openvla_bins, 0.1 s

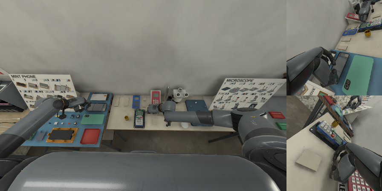R 71 146 814, 0 39 92, -98 -19 8, 6, tips 18 30 108, 25 62 109, 6 43 75, -13 40 66. L -411 91 685, 1 55 83, -58 68 -45, 2, tips 18 -33 108, 25 -60 109, 6 -44 75, -13 -40 67. Base. Camera 758, 0 -56 -83

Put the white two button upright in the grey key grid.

128 128 128 128 128 128 5 128 130 128 128 126 128 128 128 128 128 128 128 128 128 128 128 128 128 7 128 128 128 128 128 128 128 128 128 128 128 128 128 128 128
